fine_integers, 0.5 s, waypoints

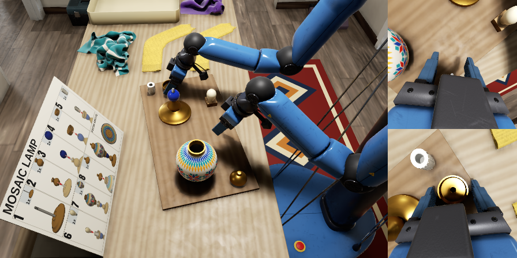R 606 -326 28, 42 -10 -90, -24 -97 0, 76. L 432 -64 93, 34 -27 -90, -62 -78 0, 56. Base. Camera 545 563 848, -2 -63 -78, -100 4 0
60560,-32633,2809,29904,-3617,6806,7639,43169,-6439,9312,27641,-9709,6333,5599,0,0,0

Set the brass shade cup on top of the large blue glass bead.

60549,-32623,2879,29913,-3566,6819,3842,43170,-6440,9307,27638,-9707,6332,5599,2,13,4
